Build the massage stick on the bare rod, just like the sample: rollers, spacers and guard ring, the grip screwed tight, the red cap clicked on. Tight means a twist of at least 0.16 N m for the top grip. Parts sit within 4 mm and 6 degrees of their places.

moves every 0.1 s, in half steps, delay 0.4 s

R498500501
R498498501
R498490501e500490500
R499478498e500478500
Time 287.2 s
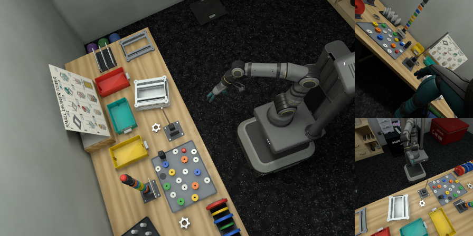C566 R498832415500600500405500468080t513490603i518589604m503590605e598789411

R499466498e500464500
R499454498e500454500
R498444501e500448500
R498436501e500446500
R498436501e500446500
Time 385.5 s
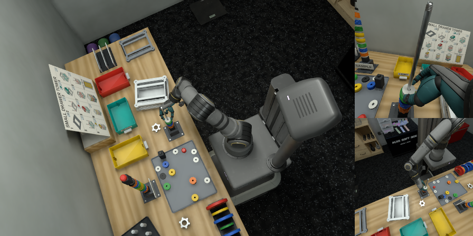C566 R429832390499584446400500502017t512519605i513559606m505537556e479744362

R435446462503470500500m500500503e485506481
R429442433504464502500e489502474
R430440410504460502500m500500501e494498467
R442444392504458502500
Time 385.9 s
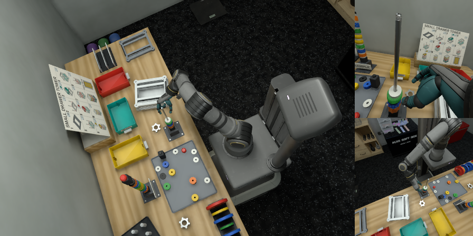C566 R426828397502584446400500497028t512512605i513567606m505537559e477747365

R455452380503460500500
R473464373503462500500
R491476368501466502500
R508490365500470500500
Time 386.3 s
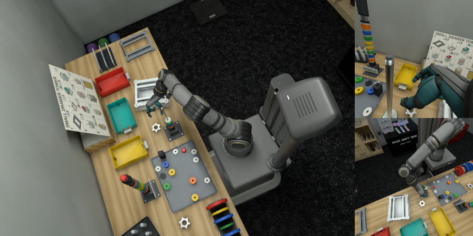C566 R415819388512585449403500477030t513510605i513569606m505537562e474748362

R524504366497474500500
R537518372496476498500
R546530378496480498500
R555540384495482496500e532482468
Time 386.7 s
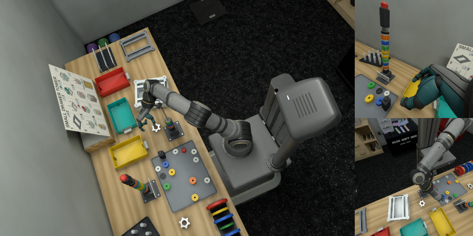C566 R410812371521586454409500458030t513510605i513569606m505537562e476745354

R562548389494486495500
R566554395493488493500
R570560400493490493500
R573566408493490493500
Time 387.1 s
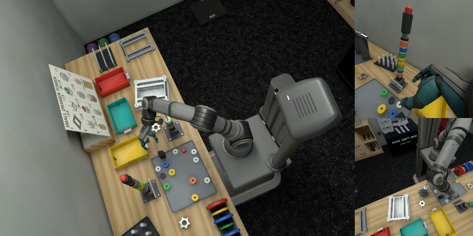C566 R415814346529586457417500444030t513510605i513569606m505537562e482741348

R575570411491490494500
R574574417490492492500
R576578420492494491500
R575584426490496490500
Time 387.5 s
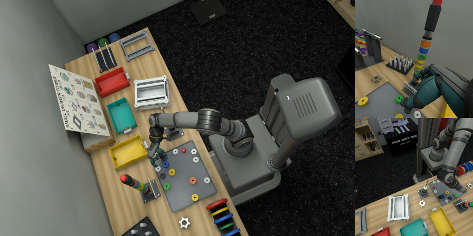C566 R425823327535583457422500438030t513510605i513569606m505537562e486739344

R576586427490496490500
R574590431490496490500
R570594436492496491500e448554453
R563598447493496493500e441566451
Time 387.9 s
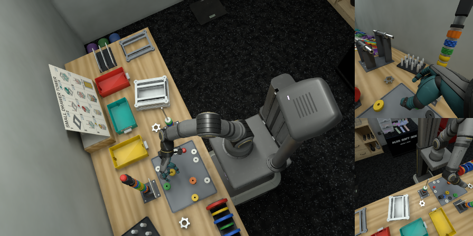C566 R438835312541579454425500434030t513510605i513569606m505537562e485740341

R551596457494498495500
R534588472495500496500
R520576484496500498500
R510558493
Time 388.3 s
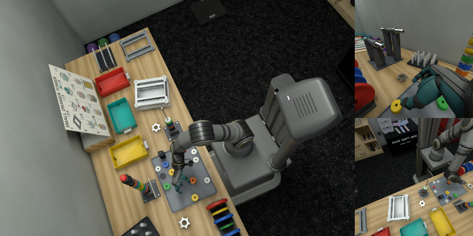C566 R449848301546574451427500432030t513510605i513569606m505537562e478746335

R503538498
R500520500
hold
hold
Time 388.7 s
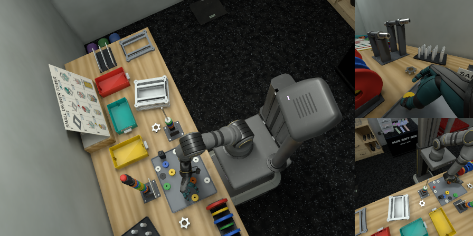C566 R458866293549571449428500431030t513510605i513569606m505537562e468759329

hold
hold
hold
hold
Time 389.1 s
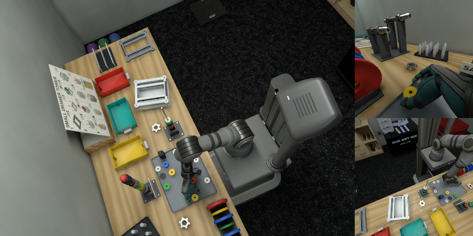C566 R458871293549571449428500431030t513510605i513569606m505537562e465763328

R500500503
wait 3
R499504498
R497510495
R497518495
R496524498
R497522500
R498516501
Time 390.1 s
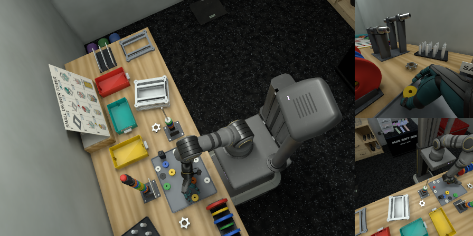C566 R458871293549571449428500431030t513510605i513569606m505537562e465764328

R498508501
hold
hold
R500500500
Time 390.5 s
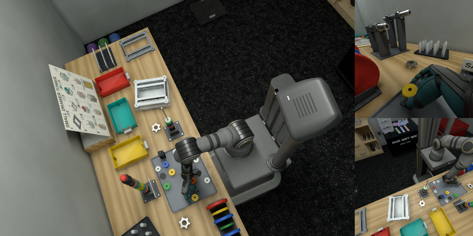C566 R458875292549571449428500431030t513510605i513569606m505537562e463767327

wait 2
Rt500505500i500496500
Ri500490500
Ri500495500
Rt500504500i500494500
Rt500501499i500496499
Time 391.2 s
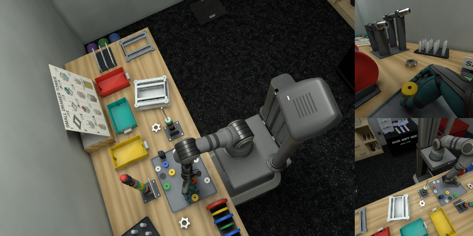C566 R458876292549571449428500431030t513510605i513569606m505537562e463768327

Rt500505499i501491498
Rt500510498i501488497m500500497
Rt501514498i502487497
hold
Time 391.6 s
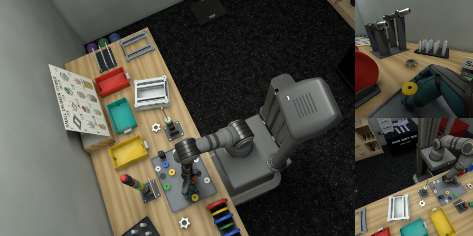C566 R458876292549571449428500431022t513514605i512562606m505537562e463768327

Rm500500497
hold
Rm500500497
hold
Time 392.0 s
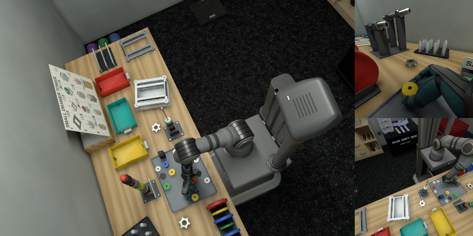C566 R458876292549571449428500431021t513515604i513560605m506537559e463768327

Rm500500498
R498496501
R500484503m500500498
R500468503
R498444511
R495424521500502500500t502513498m500501499
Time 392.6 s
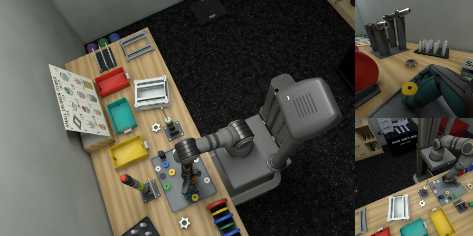C566 R458876292549571449428500431021t513515604i513560605m506537555e463768327

R488410542500504500500
R486402564500506500500
R481402584499508498500
R479404595499510498500
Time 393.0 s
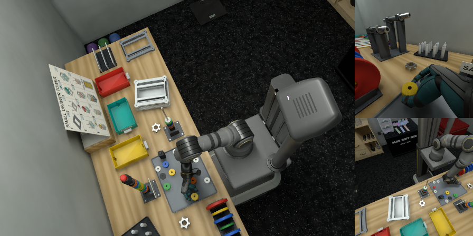C566 R458871293549571449428500431021t513515604i513560605m506537554e465764328

R476408599499512498500
R476410602500512500500
R474410603502514499500
R474410606502514499500
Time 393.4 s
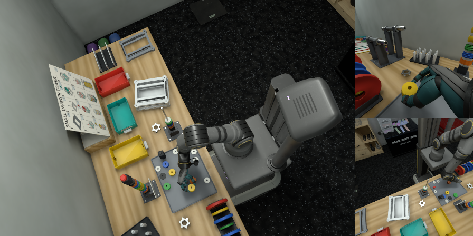C566 R455854304546571447425500434021t513515604i513560605m506538553e473750335

R474410606500516497500
R474410606499516498500
R473410604499518498500
R472410603500518497500
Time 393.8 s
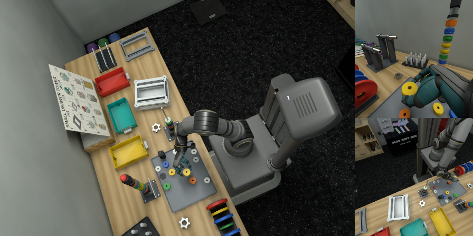C566 R451838321542571444420500440021t513515604i513560605m506538553e483740344

R470408601502520499500
R470408601502522499500
R468410601500524500500
R465412600499526498500
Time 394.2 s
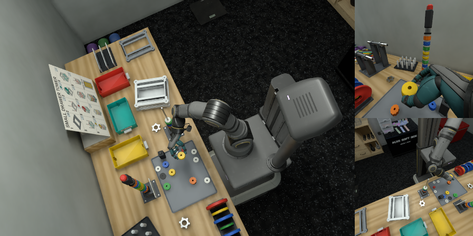C566 R447823339536571439414500449021t513515604i513560605m506538553e494735351

R462412600499528498500
R462414600500530500500
R461416598502532499500e485506506
R461420595502534499500
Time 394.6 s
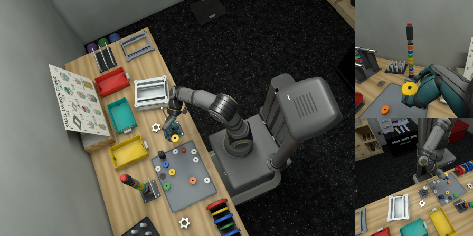C566 R442807356528571436408501460021t513515604i513560605m506538553e500733355

R463430587502534499500
R468442576500534500500
R475462559500530500500
R482482544500524500500
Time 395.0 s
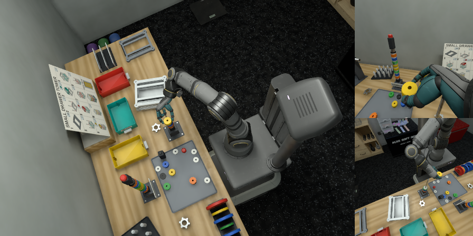C566 R435793373517571432403501478021t513515604i513560605m506538553e499734356

R488508528500516500500
R491528516500510500500
R496536508
R498532501
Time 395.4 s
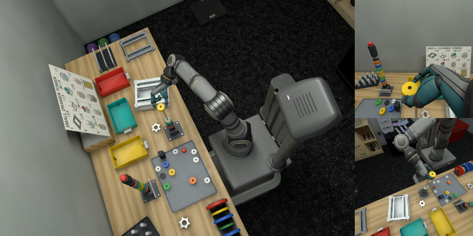C566 R430784385504571430400502496021t513515604i513560605m506538553e496735358

R500520500
hold
hold
hold
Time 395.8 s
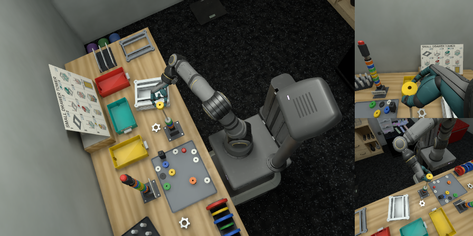C566 R429788388500571430400502502021t513515604i513560605m506538553e494735358

hold
hold
hold
R498500497
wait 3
R498502501500500503500
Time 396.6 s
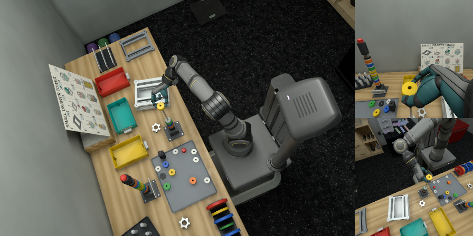C566 R429790388500571430400502502021t513515604i513560605m506538553e494736359

R500504503
R500508503
R500512500
R500518500
R500522500
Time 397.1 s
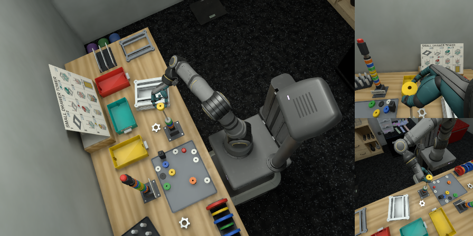C566 R429790388500571430400501502021t513515604i513560605m506538553e494736359

R500530500
R499540498
R499558498
R497576500t502513498i500488498
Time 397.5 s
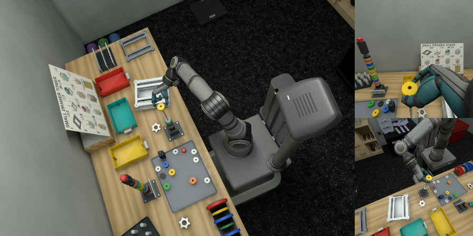C566 R429792388499571430400501502021t513515604i513560605m506538553e493736359

R497598500
R498614501e440538515
R500616500e438542516
R500606500e444542517
